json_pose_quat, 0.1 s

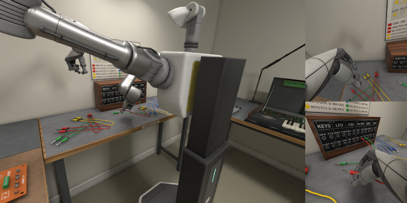R 456 143 68, 42 33 -85, 62 -78 0, 0, tips 18 40 122, 19 62 123, 7 48 68, -11 46 60. L 502 376 333, 13 -23 -96, -88 -47 0, 5, tips 17 -35 122, 19 -66 123, 7 -47 80, -11 -43 71. Base. Camera -349 582 451, 71 -63 -32, -65 -76 6
{"right": {"position": [0.456, 0.143, 0.068], "rotation": [0.091, -0.907, -0.317, -0.261], "gripper": 0.000, "thumb": [0.018, 0.040, 0.122], "index": [0.019, 0.062, 0.123], "middle": [0.007, 0.048, 0.068], "ring": [-0.011, 0.046, 0.060]}, "left": {"position": [0.502, 0.376, 0.333], "rotation": [0.068, 0.850, -0.510, 0.114], "gripper": 0.005, "thumb": [0.017, -0.035, 0.122], "index": [0.019, -0.066, 0.123], "middle": [0.007, -0.047, 0.080], "ring": [-0.011, -0.043, 0.071]}, "base": [0.000, 0.000, 0.000]}

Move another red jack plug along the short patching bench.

{"right": {"position": [0.434, 0.157, 0.065], "rotation": [0.117, -0.872, -0.405, -0.250], "thumb": [0.021, 0.066, 0.109], "index": [0.025, 0.037, 0.107], "ring": [-0.011, 0.046, 0.061]}, "left": {"position": [0.502, 0.376, 0.334], "thumb": [0.018, -0.036, 0.122], "index": [0.019, -0.065, 0.123], "ring": [-0.011, -0.043, 0.070]}}
